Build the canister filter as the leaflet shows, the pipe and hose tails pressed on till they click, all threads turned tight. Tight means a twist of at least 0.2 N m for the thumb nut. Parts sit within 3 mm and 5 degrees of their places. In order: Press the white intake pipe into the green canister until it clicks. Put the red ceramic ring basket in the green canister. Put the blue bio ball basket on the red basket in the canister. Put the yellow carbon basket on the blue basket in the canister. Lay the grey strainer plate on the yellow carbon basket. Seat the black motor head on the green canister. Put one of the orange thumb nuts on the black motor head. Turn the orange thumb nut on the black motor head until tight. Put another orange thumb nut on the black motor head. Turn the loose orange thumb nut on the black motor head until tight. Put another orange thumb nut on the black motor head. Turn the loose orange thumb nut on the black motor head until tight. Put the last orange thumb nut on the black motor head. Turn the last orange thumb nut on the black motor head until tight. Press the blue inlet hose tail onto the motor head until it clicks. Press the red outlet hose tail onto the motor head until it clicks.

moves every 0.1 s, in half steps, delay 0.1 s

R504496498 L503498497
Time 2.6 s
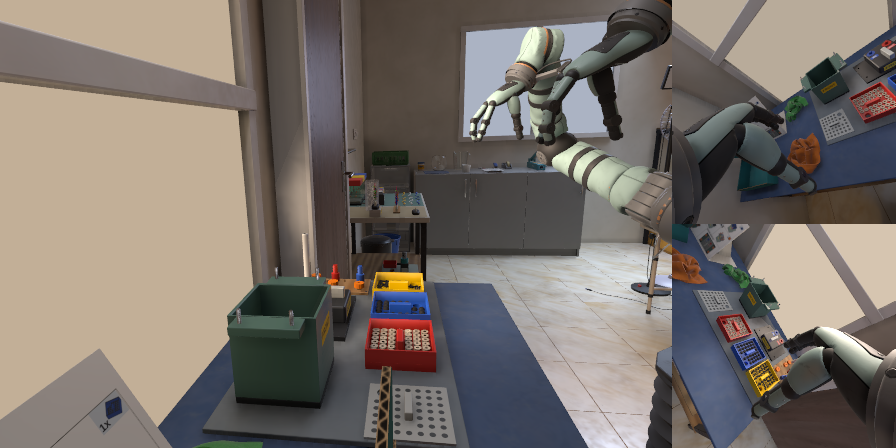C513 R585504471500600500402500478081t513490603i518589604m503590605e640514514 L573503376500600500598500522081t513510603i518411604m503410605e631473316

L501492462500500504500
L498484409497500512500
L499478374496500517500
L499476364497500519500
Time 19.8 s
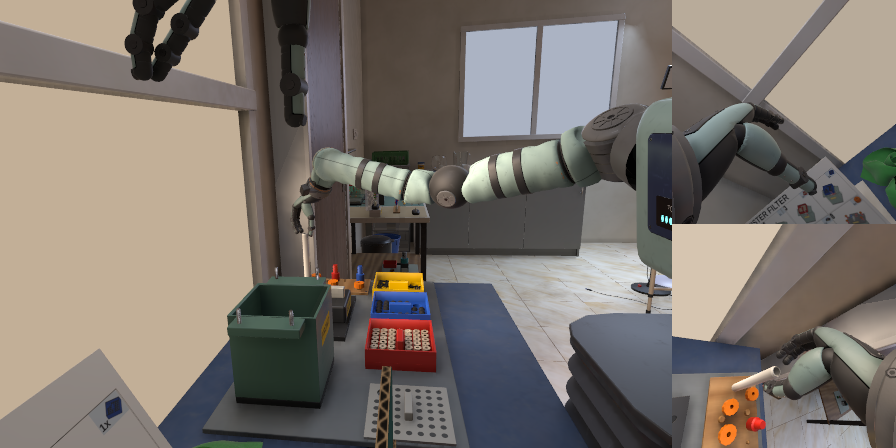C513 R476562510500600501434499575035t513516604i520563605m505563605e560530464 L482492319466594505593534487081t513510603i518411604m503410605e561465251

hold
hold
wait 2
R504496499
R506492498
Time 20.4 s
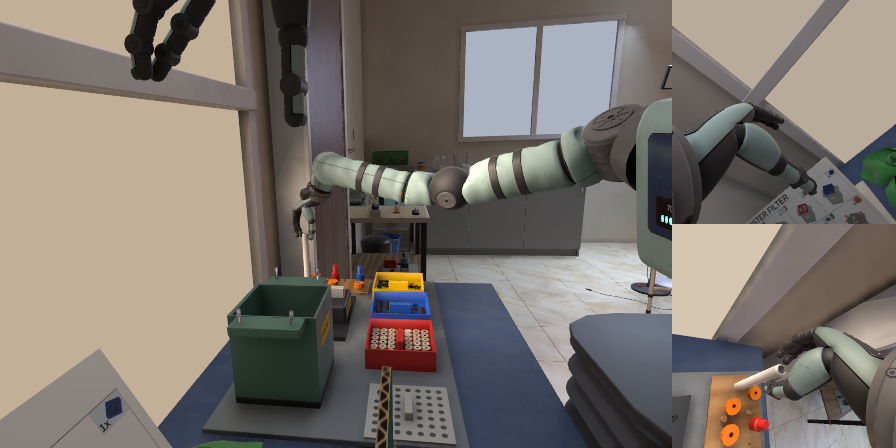C513 R476564510500600500434500575036t513515604i520563605m505563605e560530464 L482492319466594505593534487081t513510603i518411604m503410605e561465251

hold
R506496498
hold
hold
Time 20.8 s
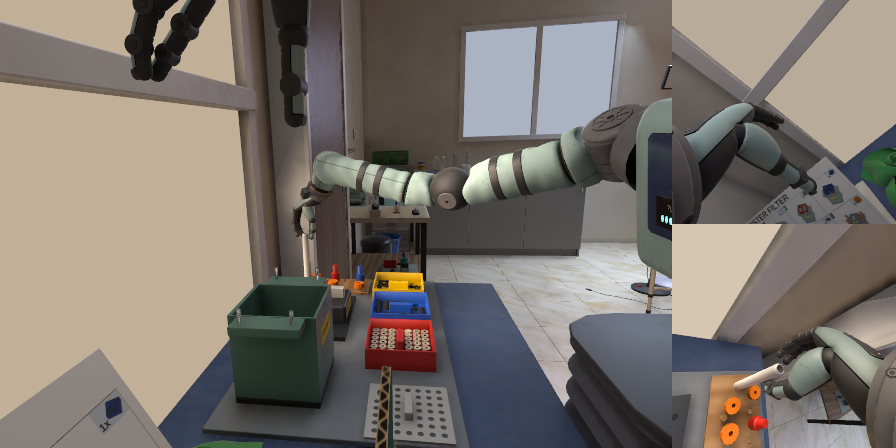C513 R476563510500600500434500575036t513515604i520563605m505563605e560530464 L482492319466594505593534487081t513510603i518411604m503410605e561465251

Rt500502500i500498500m500498500
Rt500505500i500495500m500495500
hold
Rt500504500i500495500m500495500
Rt500504500i500495500m500495500
Ri500495500m500495500
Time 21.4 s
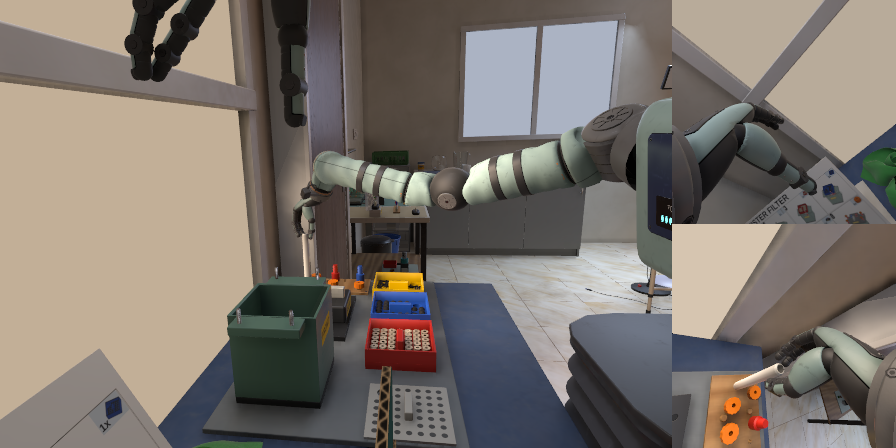C513 R476563510500600500434500575026t513520604i520558605m505558605e560530464 L482492319466594505593534487081t513510603i518411604m503410605e561465251

Rt500504500i500495500m500495500
Rt500504500i500495500m500495500
Rt500504500i500495500m500495500
Rt500504500i500495500m500495500
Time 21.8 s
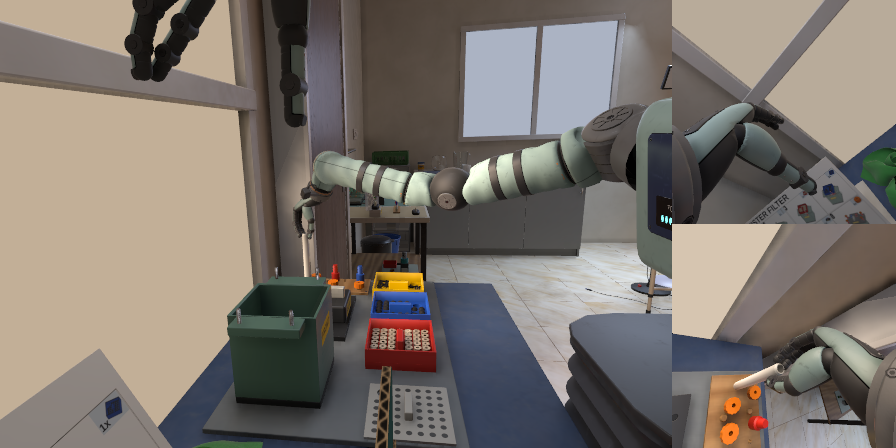C513 R476563510500600500434500575017t513523604i520553605m505553605e560530464 L482492319466594505593534487081t513510603i518411604m503410605e561465251

Rt500504500i500494500m500495500
Rt500499500i500494500m500495500
Rt500503499i500498499m500499499
Rt501512497i499496498m500496498
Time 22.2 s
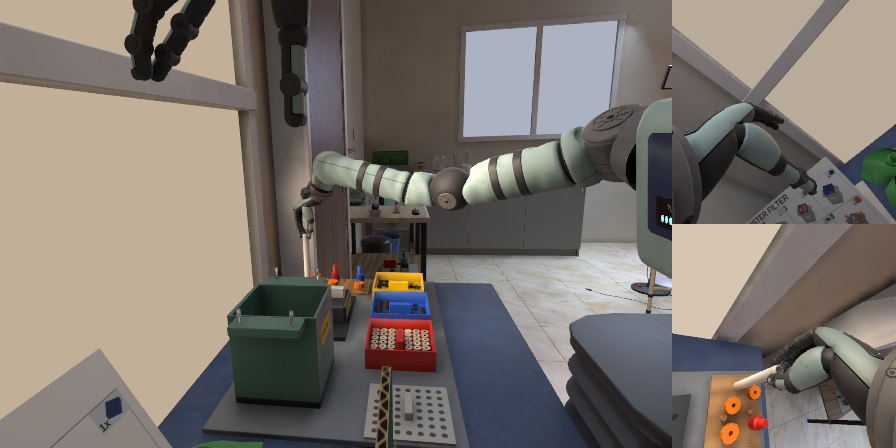C513 R476563510500600500434500575011t513525605i520548606m505548606e560530464 L482492319466594505593534487081t513510603i518411604m503410605e561465251

Rt502521493i498494497m500494496
Rt502522492i498492497m499492496
R504492499t502521492i498490496m499490495
R503470497m499489495
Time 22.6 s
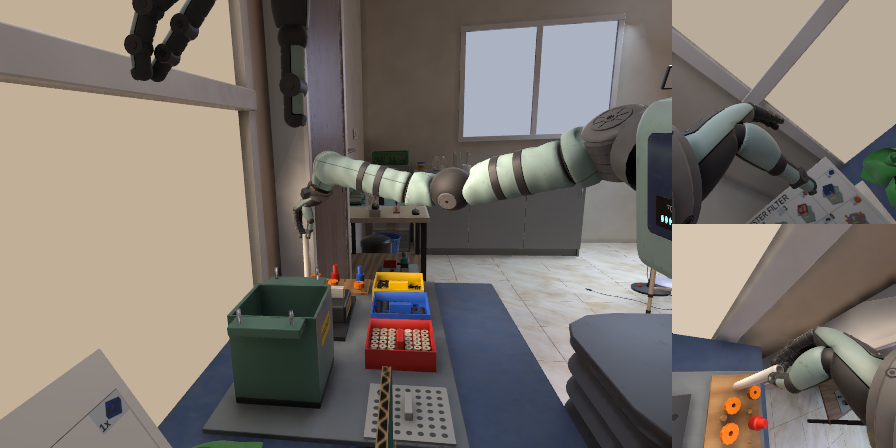C513 R476563510500600500434500575008t513528604i520548605m505549605e560530464 L482492319466594505593534487081t513510603i518411604m503410605e561465251

R502444493t501519493
R501430466500488500500
R498428433500474500500
R495430406500466500500m500487493
